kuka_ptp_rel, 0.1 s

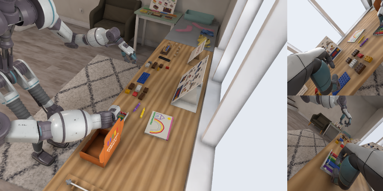R joints 82 34 -87 85 115 -40 -71, 670 41 9, 3 27 -96, -9 96 27, 5, tips 24 40 133, 26 76 135, 9 56 79. L joints 7 40 24 125 42 -64 -8, 573 488 165, 29 15 -95, -94 23 -25, 13, tips 24 -35 133, 26 -82 135, 9 -55 93. Torso joints 485. Base. Camera 1025 -661 916, -20 73 -66, 93 36 12

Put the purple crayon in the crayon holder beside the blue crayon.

R: PTP_REL {A1 0.57, A2 0.23, A3 0.12, A4 0.65, A5 -0.26, A6 -0.25, A7 0.94}
R: GRIP(5.1)
R: SET_middle({middle_x 0.0, middle_y -1.0, middle_z 3.1})
L: GRIP(13.4)
